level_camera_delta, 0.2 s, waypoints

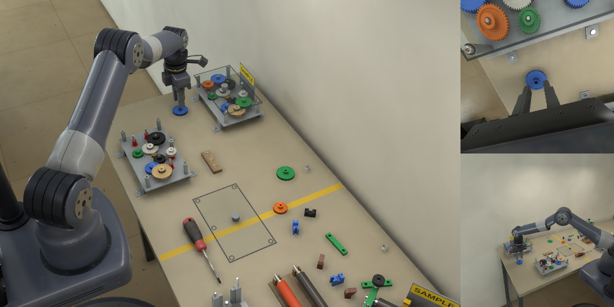R -170 1037 1317, -1 100 -1, 45 0 -89, 28. Base. Camera 1907, 0 70 72, 100 1 0

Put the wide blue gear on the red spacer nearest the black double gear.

R500510502 B500500500
